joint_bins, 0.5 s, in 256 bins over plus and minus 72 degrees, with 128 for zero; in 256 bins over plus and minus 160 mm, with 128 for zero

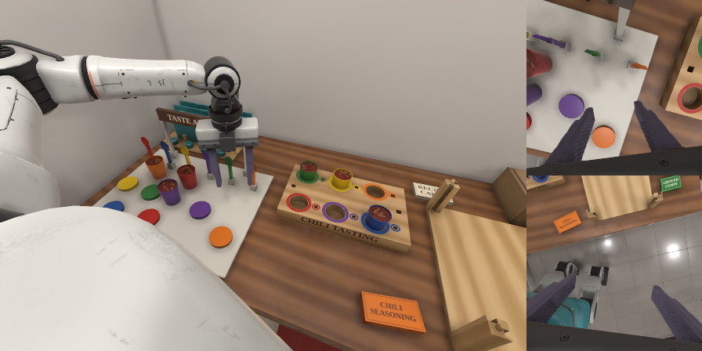R joints 156 55 -112 113 -44 106 -122, 299 -250 386, 0 0 -100, 0 -100 0, 128. L joints 116 78 -119 110 -86 84 -103, 398 403 116, 0 -1 -100, 73 -68 1, 68. Torso joints 370. Base. Head 43 42. Camera 131 56 525, 54 50 -67, 68 -74 0

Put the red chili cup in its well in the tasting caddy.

128 128 128 128 128 128 128 255 128 151 135 112 121 139 92 135 128 128 128 128 128 128
